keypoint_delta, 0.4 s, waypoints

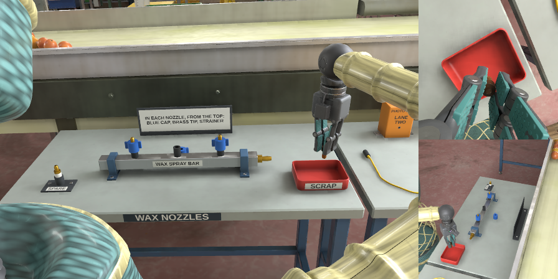R 294 503 913, -2 100 1, 68 2 -73, 14. Camera 623, -2 46 89, 100 5 0

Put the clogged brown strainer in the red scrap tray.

R495517505509501489489500511
